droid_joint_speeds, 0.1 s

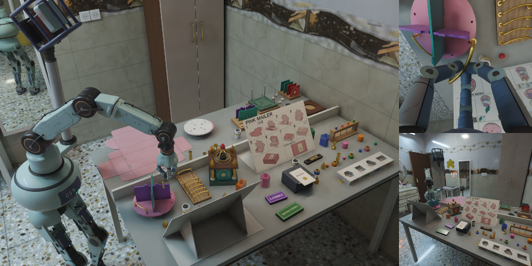R joints -12 43 68 1 68 5, 585 137 204, -8 2 -100, 99 12 -8, 2, tips 0 -12 147, 6 5 146, -6 5 146. Torso joints 308. Base. Camera 1266 -909 1271, -36 75 -56, 91 41 -4

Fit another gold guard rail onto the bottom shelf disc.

[0.11, 0.08, -0.04, -0.02, 0.05, 0.68, 1.00, 0.000, 0.000, 0.000, 0.000, 0.000, 0.000, 0.000, 0.000, 0.000, 0.000, 0.000, 0.000, 0.00]
